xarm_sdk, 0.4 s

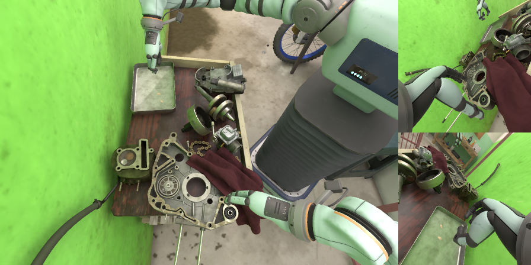R 462 -520 133, 6 4 -100, 80 60 7, 12, tips 14 22 90, 15 57 92, 5 37 62. L 589 -32 155, 7 -15 -99, -42 89 -17, 77, tips 13 6 104, 17 -84 105, 3 -84 106. Camera 723 -62 627, -34 -33 -88, -72 70 1
right.set_servo_cartesian([461.9, -520.0, 132.8, 175.7, 0.0, 126.9])
right.set_gripper_position(129)
right.move_thumb(14.3, 21.9, 90.5)
right.move_index(14.5, 57.0, 91.6)
right.move_middle(5.4, 36.5, 62.0)
left.set_servo_cartesian([588.8, -32.1, 155.4, -170.2, 0.1, -155.0])
left.set_gripper_position(817)
left.move_thumb(13.0, 5.7, 104.4)
left.move_index(17.4, -84.5, 105.3)
left.move_middle(3.0, -84.3, 105.5)

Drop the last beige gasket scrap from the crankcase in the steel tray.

finish()
